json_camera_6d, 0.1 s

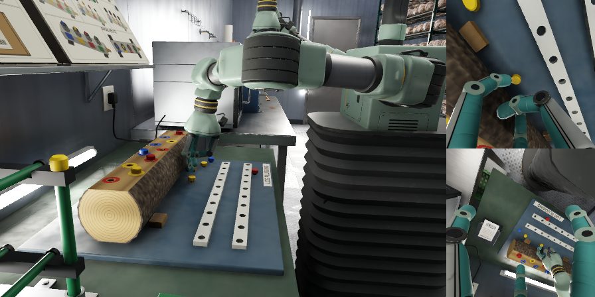R 135 -284 1035, -2 97 26, -10 26 -96, 142, tips 0 -82 147, 71 41 147, -71 41 147. L -69 45 862, -15 95 27, 98 18 -6, 34, tips 0 -26 111, 22 -12 147, -21 -12 146. Base. Camera 331, 2 -97 -26
{"right": {"position": [0.135, -0.284, 1.035], "rotation": [0.995, 0.042, -0.089, -0.097, 0.257, -0.962], "gripper": 0.142, "thumb": [0.000, -0.082, 0.147], "index": [0.071, 0.041, 0.147], "middle": [-0.071, 0.041, 0.147]}, "left": {"position": [-0.069, 0.045, 0.862], "rotation": [0.106, -0.258, 0.960, 0.983, 0.175, -0.061], "gripper": 0.034, "thumb": [0.000, -0.026, 0.111], "index": [0.022, -0.012, 0.147], "middle": [-0.021, -0.012, 0.146]}, "base": [0.000, 0.000, 0.000]}

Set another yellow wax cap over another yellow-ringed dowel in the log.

{"right": {"position": [0.135, -0.284, 1.035], "rotation": [0.995, 0.041, -0.089, -0.097, 0.257, -0.961], "gripper": 0.142, "thumb": [0.000, -0.082, 0.147], "index": [0.071, 0.041, 0.147], "middle": [-0.071, 0.041, 0.147]}, "left": {"position": [-0.071, 0.060, 0.865], "rotation": [0.105, -0.259, 0.960, 0.983, 0.175, -0.060], "gripper": 0.034, "thumb": [0.000, -0.026, 0.110], "index": [0.022, -0.012, 0.147], "middle": [-0.021, -0.013, 0.146]}, "base": [0.000, 0.000, 0.000]}
